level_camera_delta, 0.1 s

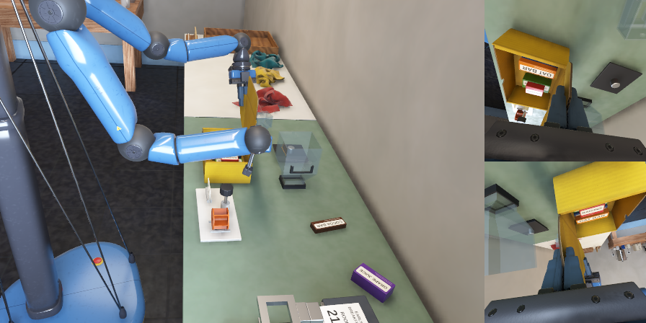R 98 661 1145, 4 56 83, -100 0 4, 6. L 63 652 1446, 12 90 -41, 96 -1 27, 6. Base. Camera 837, 5 54 84, 100 -9 0

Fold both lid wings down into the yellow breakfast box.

R492499501500518500497 L495500497500482500497 B500500500
